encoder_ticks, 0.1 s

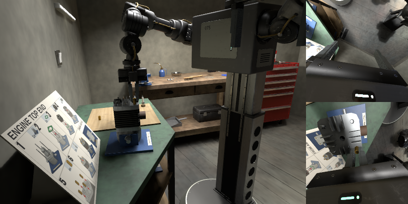R joints 106 3 -112 83 -71 18 101, 554 -51 224, 0 0 -100, -93 36 0, 12. L joints -31 140 36 101 -74 39 136, 485 408 427, 0 0 -100, 0 100 0, 110. Torso joints 853. Base. Camera 848 605 425, -48 -83 -30, -86 51 -4
3249,2087,775,2991,1241,2253,3194,12,1696,3645,2461,3194,1205,2493,3591,110,853,0,0,2048

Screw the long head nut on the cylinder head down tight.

3263,2084,750,2997,1266,2269,3226,0,1697,3646,2461,3194,1204,2494,3591,110,852,0,0,2048
